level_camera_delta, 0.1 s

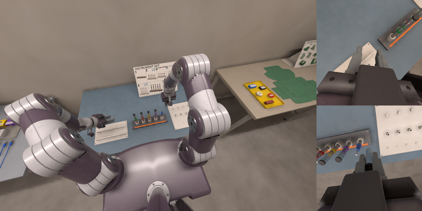R 71 664 442, 1 100 0, 97 -1 23, 18. L -349 707 340, 41 74 54, 80 -1 -60, 34. Base. Camera 886, 0 84 54, 100 0 0

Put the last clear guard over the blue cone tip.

R470490485499500501482 L500500500 B500500500
